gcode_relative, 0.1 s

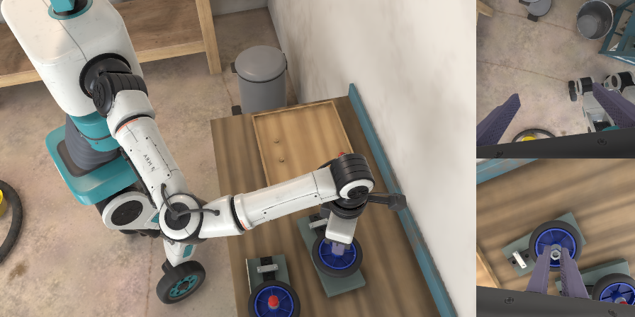R 271 -692 123, 0 0 -100, -82 -57 0, 16. L 319 315 253, 0 0 -100, 0 -100 0, 128. Base. Camera -67 -951 994, 27 53 -80, 81 -57 -10

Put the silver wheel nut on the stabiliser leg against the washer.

T1 G91 G1 X0.1 Y0.0 Z-4.3 A0.0 B0.0 C0.0 S10.4
